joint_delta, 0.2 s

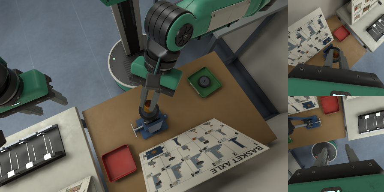R joints 132 50 -120 94 -64 93 35, 583 -337 452, -1 -1 -100, 5 -100 0, 55. L joints 90 12 -73 89 -108 79 31, 653 -105 401, 38 -38 -84, -70 -71 0, 17. Torso joints 626. Base. Camera 757 -125 812, -30 4 -95, 34 94 -7

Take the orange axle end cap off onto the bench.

R523490468502512484750500 L517518515550518527528491 T499 B500500500
